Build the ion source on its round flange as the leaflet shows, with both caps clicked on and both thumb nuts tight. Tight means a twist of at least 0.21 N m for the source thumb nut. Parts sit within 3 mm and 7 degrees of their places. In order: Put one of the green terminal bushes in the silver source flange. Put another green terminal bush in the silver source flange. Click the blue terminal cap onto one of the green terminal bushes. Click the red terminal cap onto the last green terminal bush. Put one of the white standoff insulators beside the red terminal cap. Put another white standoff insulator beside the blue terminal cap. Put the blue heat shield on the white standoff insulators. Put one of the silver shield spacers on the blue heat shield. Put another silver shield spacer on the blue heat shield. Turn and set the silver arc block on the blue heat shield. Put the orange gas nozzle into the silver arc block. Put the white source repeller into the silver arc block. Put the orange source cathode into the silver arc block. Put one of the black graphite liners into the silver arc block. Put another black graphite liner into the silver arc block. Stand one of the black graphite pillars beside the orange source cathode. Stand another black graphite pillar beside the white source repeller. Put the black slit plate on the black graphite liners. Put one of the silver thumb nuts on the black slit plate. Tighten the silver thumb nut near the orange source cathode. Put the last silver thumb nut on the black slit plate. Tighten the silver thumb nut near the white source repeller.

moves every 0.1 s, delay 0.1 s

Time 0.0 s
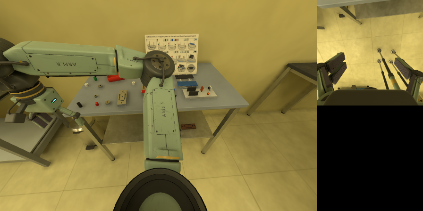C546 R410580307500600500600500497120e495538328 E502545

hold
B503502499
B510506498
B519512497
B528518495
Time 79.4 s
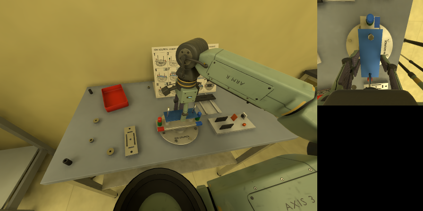C546 R521587326502600498517498401055e580541262 E502545

R500511500
R500509500
R500507500
R500506500
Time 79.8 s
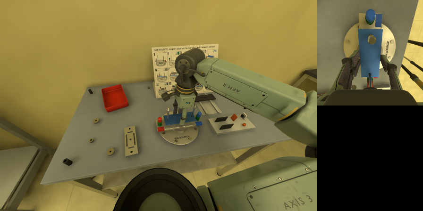C546 R522593326502600498517498401055e581543261 E502545

hold
hold
R500500500
hold
R500501500500500500512
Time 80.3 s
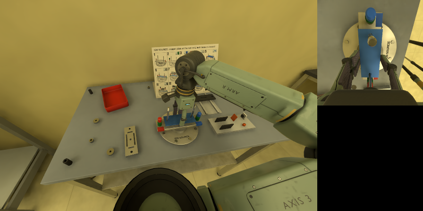C546 R522594326501600498517498401055e582544261 E502545

hold
hold
hold
hold
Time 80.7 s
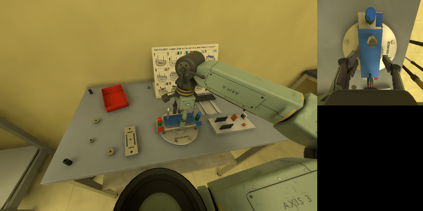C546 R522594326501600498517498401068e582545261 E502545

hold
R500490500
R499479500500500500467
R495466503500500499500
R490456507
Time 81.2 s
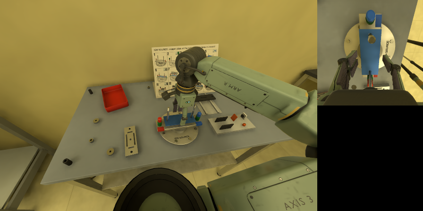C546 R521590326501600499517498401067e581543261 E502545

R484452510500500499500
R479455513500500498500e481478527
R472465519500500497500e479484538
R466479525501500497500e474484541
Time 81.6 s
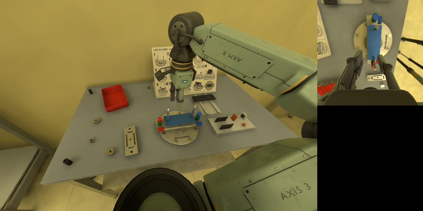C546 R515570330504600499517498401036e574532269 E502545

R463496530501500497500
R464509534501500496500e472497545
R465516537501500496500e472508550
R467520539501501496500e470508545
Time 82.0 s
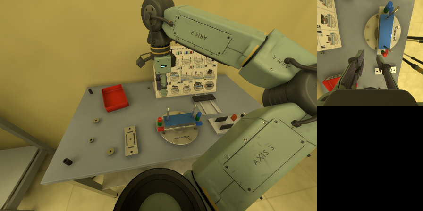C546 R500566343509600500517498401034e563528288 E502545

R470522541502501496500
R473522543502500496500
R477521544502500497500
R480521546502500497500
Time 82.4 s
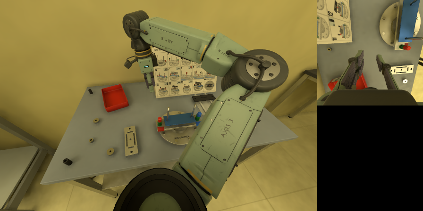C546 R487575360515599500516498401034e548530306 E502545

R483521548502499496500
R486521549502499496500
R490521549503500496500
R493521550503500496500
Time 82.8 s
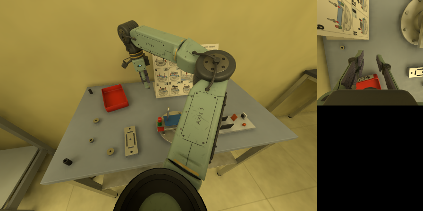C546 R479583381520598501516498401035e532536319 E502545

R496522551502500496500
R498523549502500497500e459516517
R499524539502500497500
R500523527
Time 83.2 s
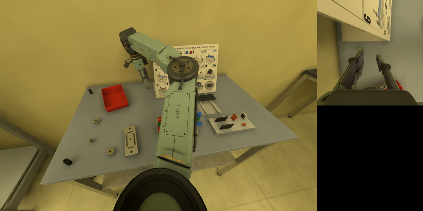C546 R476592402525597502515498401034e514543328 E502545

R501519515502499499500
R501511506502499499500
R501505501
hold
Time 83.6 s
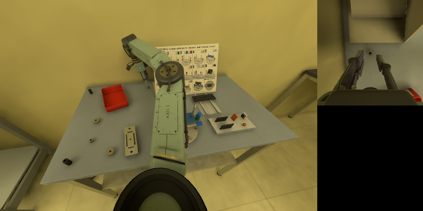C546 R476599409527596504516499401034e508548331 E502545

hold
hold
hold
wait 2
R502505500
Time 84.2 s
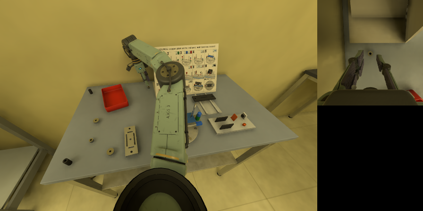C546 R476600409527596504516500401034e508548331 E502545

R504510500
R504516501
R503518501
R502514500
